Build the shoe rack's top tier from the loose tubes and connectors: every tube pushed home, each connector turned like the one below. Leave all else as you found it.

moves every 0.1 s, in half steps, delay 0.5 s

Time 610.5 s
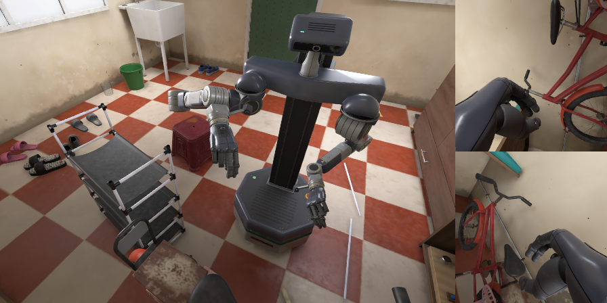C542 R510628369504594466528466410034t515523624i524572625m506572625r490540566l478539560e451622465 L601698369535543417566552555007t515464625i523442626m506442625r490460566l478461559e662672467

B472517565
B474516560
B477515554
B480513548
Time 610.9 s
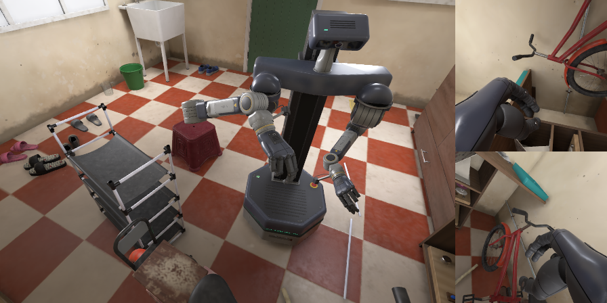C542 R550628365512594468549466419034t515523624i524572625m506572625r490540566l478539560e469622444 L638698387554543428551552569007t515464625i523442626m506442625r490460566l478461559e674672497

B482511541
B485509533
B489507526
B493505518
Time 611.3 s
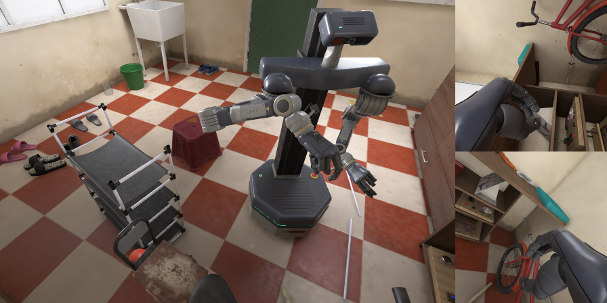C542 R581628370518594471563466430034t515523624i524572625m506572625r490540566l478539560e488622431 L664698408567543439537552577007t515464625i523442626m506442625r490460566l478461559e678672524

B496503510
hold
hold
hold
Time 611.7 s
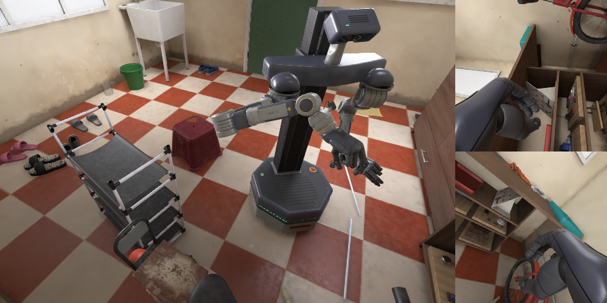C542 R600628375521594473571466438034t515523624i524572625m506572625r490540566l478539560e501622425 L677698423573543447528552581007t515464625i523442626m506442625r490460566l478461559e677672541

hold
hold
R501500502 L501500502
R501506502e500508500 L501508502e500508500
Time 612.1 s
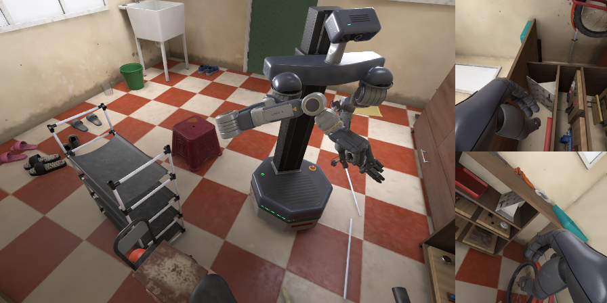C542 R604628377522594473573466440034t515523624i524572625m506572625r490540566l478539560e505622423 L680698427575543450525552582007t515464625i523442626m506442625r490460566l478461559e677672546

R501518502e500518500 L501518502e500520500
R501528502e500530500 L500528500e500530500
R499536503e500538500 L500536500e500536500
R499546503e498544501 L501546502e502540499
R501548502e498546501 L501548502e502542499
R501542502e500542500 L499544503e502542499
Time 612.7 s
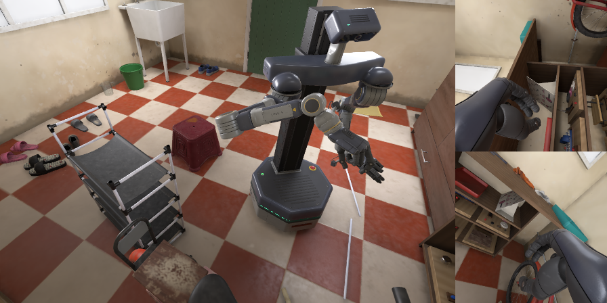C542 R604628376522594473572466440034t515523624i524572625m506572625r490540566l478539560e505623423 L680698427575543450525552582007t515464625i523442626m506442625r490460566l478461559e677673546

R502540504e500542500 L499542503e500542500
R501540502e500542500 L501542502e500542500
R501540502e500542500 L501542502e500542500
R501542502e500544500 L500542500e500542500
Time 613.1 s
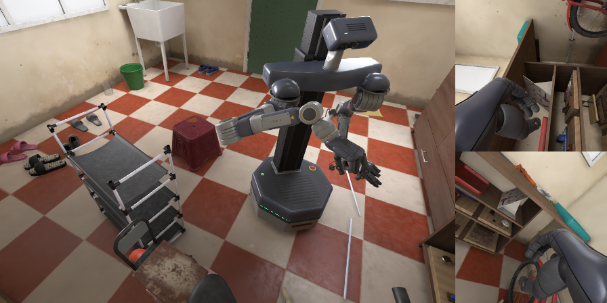C542 R603637376522594473572466440034t515523624i524572625m506572625r490540566l478539560e504631423 L680707426575543449525552582007t515464625i523442626m506442625r490460566l478461559e677681546

R499538503e500542500 L500538500e500540500
R499536503e500538500 L501536502e500538500
R501536502e500538500 L501538502e500538500
R501536502e500538500 L501538502e500538500
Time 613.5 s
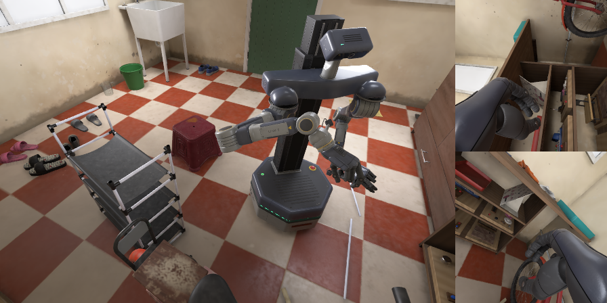C542 R604647377522594473572466440034t515523624i524572625m506572625r490540566l478539560e504641423 L680717427575543449526552582007t515464625i523442626m506442625r490460566l478461559e677690546

R501538502e500538500 L500538500e500540500
R501538502e500540500 L501538502e500540500
R501538502e500540500 L501538502e498540501
R501538502e500540500 L501538502e500540500
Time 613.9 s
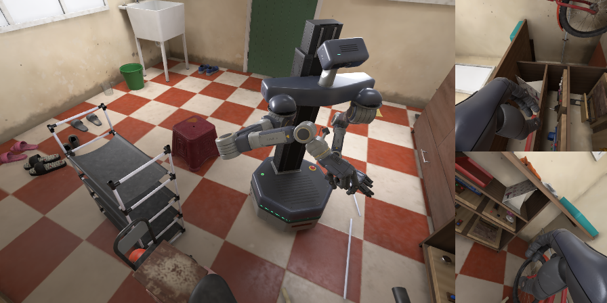C542 R603656377522594473572466440034t515523624i524572625m506572625r490540566l478539560e504650424 L680726427575543450525552582007t515464625i523442626m506442625r490460566l478461559e677699546

R501538502e500540500 L498540501e500540500
R501536502e500538500 L500538500e500540500
R501538502e500540500 L500538500e500540500
R498536501e500538500 L501534502e498538501
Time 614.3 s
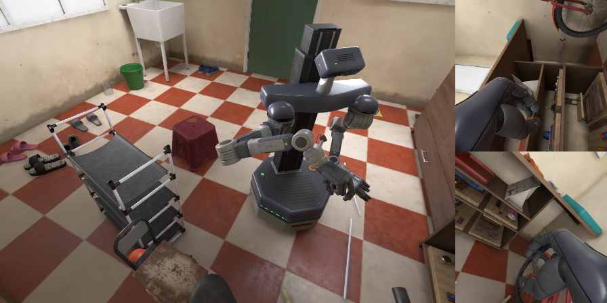C542 R604663377522594473572466440034t515523624i524572625m506572625r490540566l478539560e504659423 L680733426575543449525552582007t515464625i523442626m506442625r490460566l478461559e677708546

R499528503e502532499 L501528502e497536503
R501516502e502520499 L501518502e499528503
hold
hold
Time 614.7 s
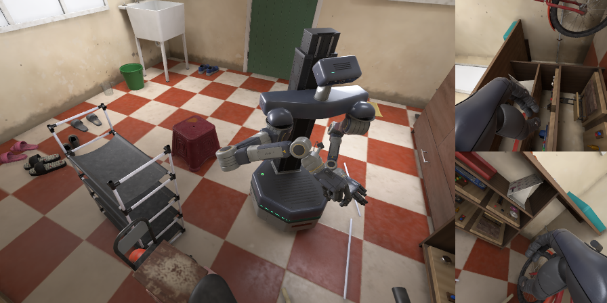C542 R604672377522594473572466440034t515523624i524572625m506572625r490540566l478539560e505667423 L680742427575543449526552582007t515464625i523442626m506442625r490460566l478461559e677716546

hold
hold
hold
L503524492500490511500t500503500i500496500m500496500
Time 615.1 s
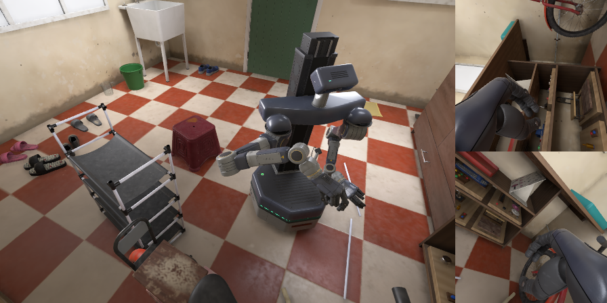C542 R603679377522594473572466440034t515523624i524572625m506572625r490540566l478539560e505674423 L680749427575543450525552582007t515464625i523442626m506442625r490460566l478461559e677724546

L506548482499480524500t500510500i500489500m500489500
L508558479501476528500t500510500
L509558481501476528500
L509558481501476528500
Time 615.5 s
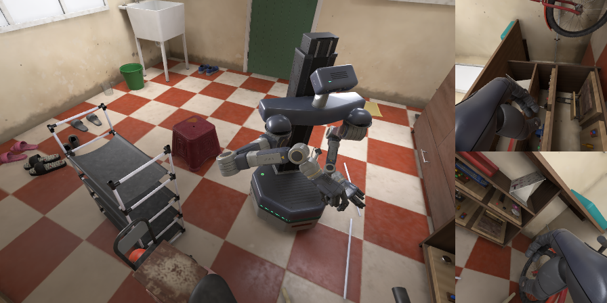C542 R604679377522594473572466440034t515523624i524572625m506572625r490540566l478539560e505674423 L680749427575543450525551582007t515464625i523442626m506442625r490460566l478461559e677724546

L509558481501478528500
L511556480501478528500
L509556481499476529500
L509556481499476529500
